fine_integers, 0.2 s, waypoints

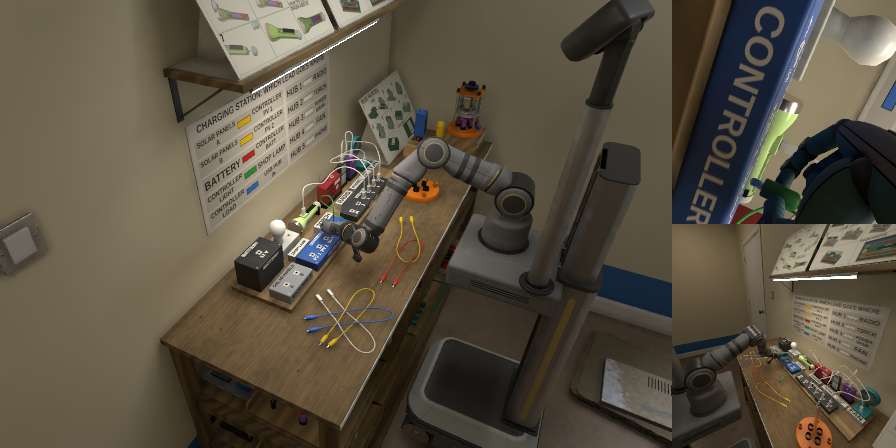R 578 123 74, 37 -84 -40, 93 34 13, 1, tips 16 28 91, 17 46 92, 6 37 52. Base. Camera -6 1222 1002, 37 -71 -60, -89 -46 0
57802,12302,7419,12433,16259,-6460,125,1575,2770,9053,1689,4568,9182,583,3744,5245,0,0,0

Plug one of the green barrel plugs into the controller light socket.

58053,12064,7176,12255,16269,-6770,17,1698,4061,8384,1760,3463,8480,581,3741,5255,4,0,1
